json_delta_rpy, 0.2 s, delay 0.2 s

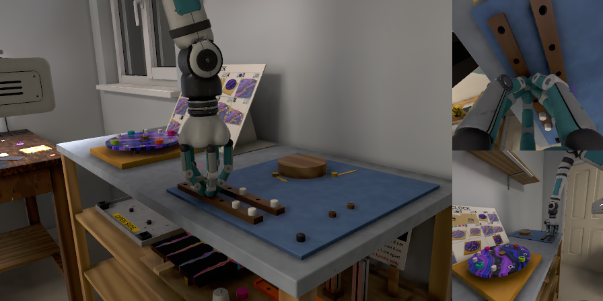R 432 -101 37, 0 -1 -100, 25 -97 1, 9, tips 0 -12 147, 12 -4 147, 8 10 148, -7 11 148, -12 -4 147. Base. Camera 19 -708 295, 59 77 -24, 79 -61 -4

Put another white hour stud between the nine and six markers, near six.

{"arm": {"position": {"x": 1.3, "y": 32.3, "z": 12.5}, "rotation": {"roll": 0.0, "pitch": 0.0, "yaw": 2.3}, "grip": 0.00}}
